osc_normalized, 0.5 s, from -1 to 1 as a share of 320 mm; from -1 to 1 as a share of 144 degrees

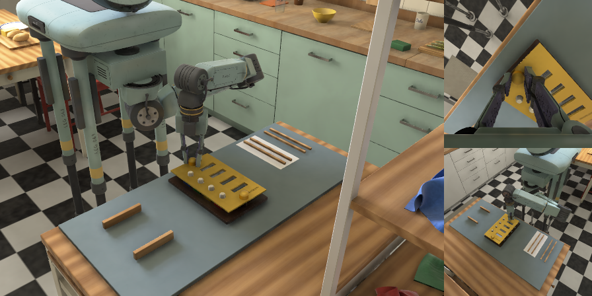R 490 -14 75, -1 0 -100, 74 68 -1, 24. Base. Camera 1330 -679 770, -62 58 -53, 67 74 1

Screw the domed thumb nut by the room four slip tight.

[0.000, 0.001, 0.001, 0.001, -0.002, 0.168, 0.49, 0.000, 0.000, 0.000]
